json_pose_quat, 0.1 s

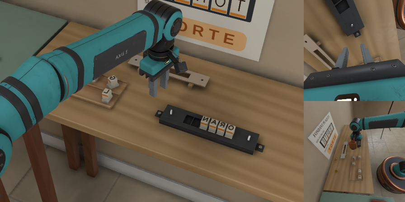R 702 -205 82, 0 0 -100, -93 36 0, 35. Camera -122 -441 897, 67 21 -71, 32 -95 2
{"arm": {"position": [0.702, -0.205, 0.082], "rotation": [0.003, 0.565, -0.825, 0.001], "gripper": 0.035}}

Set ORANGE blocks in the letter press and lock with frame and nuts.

{"arm": {"position": [0.721, -0.125, 0.076], "rotation": [-0.001, 0.502, -0.865, 0.001]}}
